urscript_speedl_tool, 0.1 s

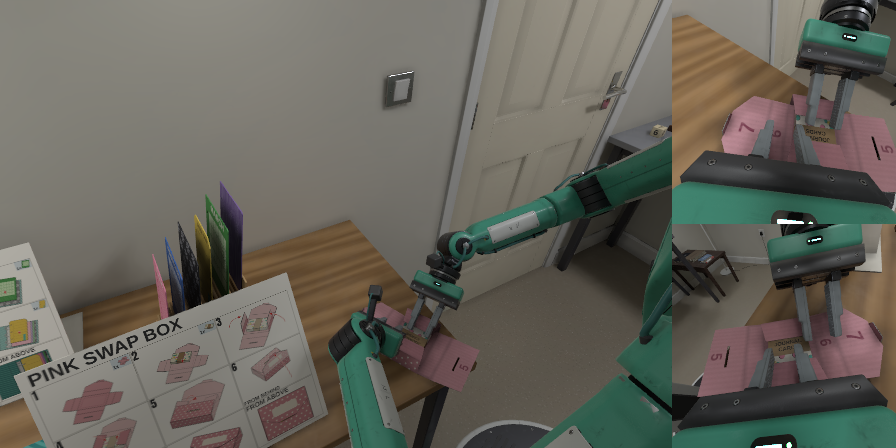R 184 749 555, -44 60 -66, -83 0 56, 30. L 118 749 562, 44 62 65, 83 0 -56, 30. Base. Camera 781, -1 62 78, 100 1 0

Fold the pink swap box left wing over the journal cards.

speedl(in_tool([0.000, 0.000, 0.000, 0.00, 0.00, 0.00]), a=5) # right
rq_move(187) # right
speedl(in_tool([-0.028, 0.002, -0.034, 0.00, 0.00, 0.00]), a=5) # left
rq_move(186) # left
set_base([0.000, 0.000, 0.00])
